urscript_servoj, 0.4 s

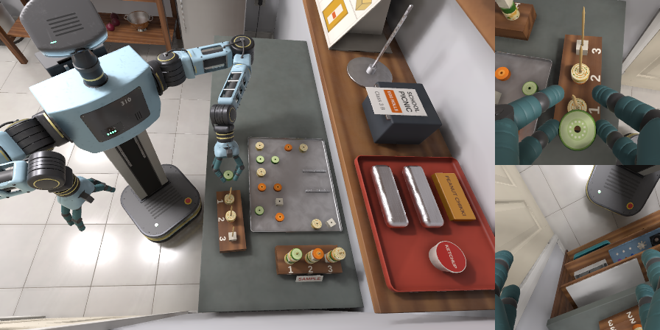R joints 143 70 -116 138 -61 94 132, 301 -219 273, 0 0 -100, -39 92 0, 112, tips 19 -66 131, 19 66 131, -19 66 131, -19 -66 131. L joints 103 75 -103 135 -109 53 -55, 469 173 209, 54 -34 -77, -53 -85 0, 24, tips 19 20 130, 19 -20 130, -19 -24 131, -19 25 131. Torso joints 735. Base. Camera 765 -105 1027, -31 38 -87, 68 73 8
servoj([2.4988, 1.2159, -2.0318, 2.4140, -1.0581, 1.6332, 2.3118]) # right
rq_move(0) # right
set_thumb([0.019, -0.066, 0.131]) # right
set_index([0.019, 0.066, 0.131]) # right
set_middle([-0.019, 0.066, 0.131]) # right
set_ring([-0.019, -0.066, 0.131]) # right
servoj([1.7987, 1.3075, -1.7918, 2.3476, -1.9068, 0.9258, -0.9648]) # left
rq_move(200) # left
set_thumb([0.019, 0.020, 0.130]) # left
set_index([0.019, -0.020, 0.130]) # left
set_middle([-0.019, -0.024, 0.131]) # left
set_ring([-0.019, 0.025, 0.131]) # left
set_torso([0.735])
set_base([0.000, 0.000, 0.0000])

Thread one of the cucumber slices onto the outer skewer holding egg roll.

servoj([2.4986, 1.2176, -2.0326, 2.4194, -1.0601, 1.6311, 2.3152]) # right
servoj([1.7987, 1.1580, -1.8170, 2.2036, -1.9097, 0.8863, -0.9449]) # left
rq_move(201) # left
set_index([0.019, -0.019, 0.130]) # left
set_middle([-0.019, -0.020, 0.129]) # left
set_ring([-0.019, 0.020, 0.130]) # left
set_torso([0.737])
set_base([0.000, 0.000, 0.0002])
